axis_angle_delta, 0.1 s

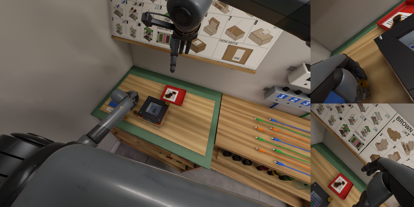R 503 49 454, 0 0 -100, 100 0 0, 96, tips 17 -13 122, 29 106 123, 6 107 125, -18 107 121. L 526 289 35, 0 -1 -100, -100 0 0, 19, tips 17 -30 123, 25 -64 124, 6 -66 124, -13 -41 57. Base. Head 16 56. Camera 119 20 711, 54 15 -83, 28 -96 0

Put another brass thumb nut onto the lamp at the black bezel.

right position: 0.0 0.0 0.0
left position: 0.2 -0.6 2.5; rotation: 0.08 0.15 0.98 4.1; gripper: 0.4; thumb: 0.0 -1.1 -0.3; index: 0.0 0.4 -0.1; middle: 0.0 0.9 -0.3; ring: 0.0 0.0 0.0
base: 0.0 0.0 0.0
